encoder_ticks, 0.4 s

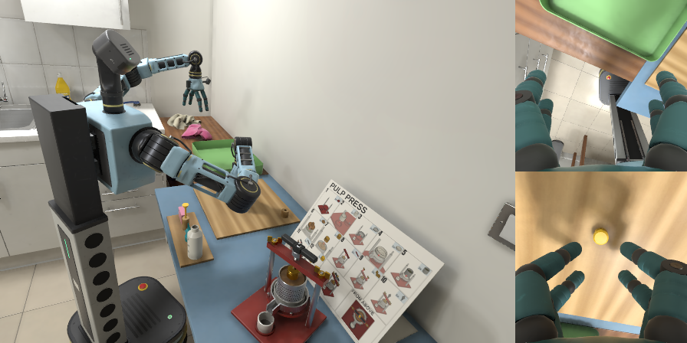R joints 50 49 -53 109 -113 102 57, 450 -217 860, 0 0 -100, -99 13 0, 39, tips 19 -28 131, 19 28 131, -19 28 131, -19 -28 131. L joints 120 32 -101 69 -68 104 -52, 536 199 1132, 0 0 -100, 0 -100 0, 112, tips 19 66 131, 19 -66 131, -19 -66 131, -19 66 131. Torso joints 658. Base. Camera -354 -947 1508, 70 56 -45, 66 -75 10
2613,2602,1442,3288,759,3205,2697,39,19,-28,131,19,28,131,-19,28,131,-19,-28,131,3419,2409,902,2832,1276,3237,1451,112,19,66,131,19,-66,131,-19,-66,131,-19,66,131,658,0,0,2048

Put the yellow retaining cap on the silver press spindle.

2584,2600,1422,3268,728,3160,2684,28,19,-21,131,19,22,131,-19,20,131,-19,-21,131,3419,2409,902,2832,1276,3237,1451,112,19,66,131,19,-66,131,-19,-66,131,-19,66,131,658,0,0,2048
